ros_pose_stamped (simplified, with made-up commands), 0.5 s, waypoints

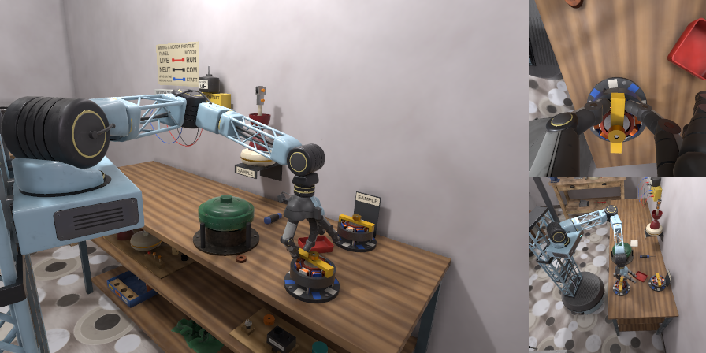R 620 -115 97, 0 -1 -100, 100 4 0, 22, tips 0 -24 175, 30 124 158, 0 21 177, -30 124 158. Base. Camera 13 -741 583, 57 77 -29, 81 -59 3
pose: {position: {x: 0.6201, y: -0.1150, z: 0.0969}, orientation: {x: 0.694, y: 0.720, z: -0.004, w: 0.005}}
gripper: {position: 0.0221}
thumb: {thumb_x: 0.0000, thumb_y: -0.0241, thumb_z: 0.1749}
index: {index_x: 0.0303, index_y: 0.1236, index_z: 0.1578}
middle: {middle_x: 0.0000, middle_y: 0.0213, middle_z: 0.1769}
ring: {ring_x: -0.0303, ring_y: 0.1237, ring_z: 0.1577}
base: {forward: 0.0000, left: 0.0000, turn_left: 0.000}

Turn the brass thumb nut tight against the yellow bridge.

pose: {position: {x: 0.6152, y: -0.1150, z: 0.0975}, orientation: {x: 0.657, y: 0.754, z: -0.005, w: 0.004}}
gripper: {position: 0.0035}
thumb: {thumb_x: 0.0000, thumb_y: -0.0089, thumb_z: 0.1696}
index: {index_x: 0.0303, index_y: 0.1080, index_z: 0.1695}
middle: {middle_x: 0.0000, middle_y: -0.0032, middle_z: 0.1682}
ring: {ring_x: -0.0303, ring_y: 0.1081, ring_z: 0.1694}
